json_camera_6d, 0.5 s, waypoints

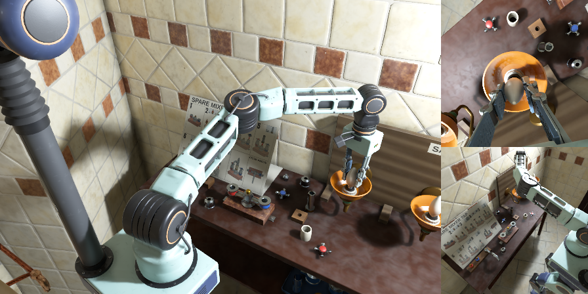R 418 96 1124, 5 80 60, -60 -45 66, 33. Camera 991, -6 -79 -61
{"arm": {"position": [0.418, 0.096, 1.124], "rotation": [-0.796, 0.394, -0.460, -0.604, -0.454, 0.656], "gripper": 0.033}}

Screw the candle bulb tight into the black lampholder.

{"arm": {"position": [0.418, 0.096, 1.124], "rotation": [-0.960, 0.206, -0.190, -0.275, -0.562, 0.780], "gripper": 0.028}}
